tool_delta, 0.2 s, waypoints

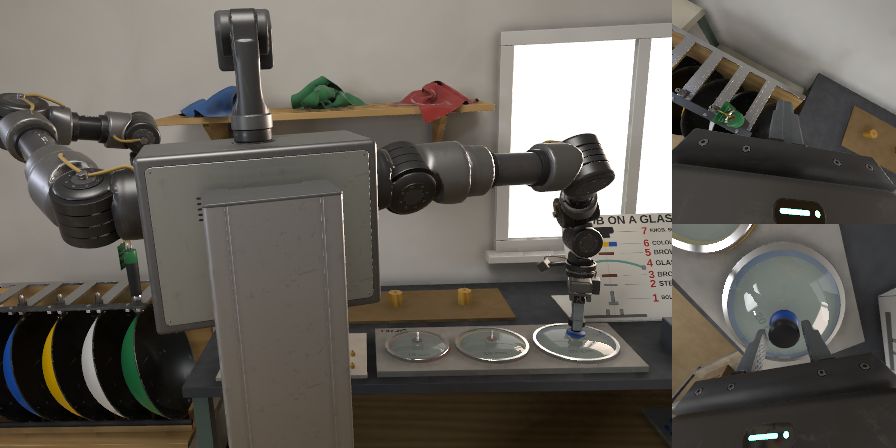R 562 616 1277, 0 100 0, 32 0 95, 48. L -473 329 1420, -18 71 68, 97 0 25, 0. Base. Camera 1497, -1 26 97, 100 5 0

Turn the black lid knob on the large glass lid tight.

R500500500 L500500500500500500501 B500500500
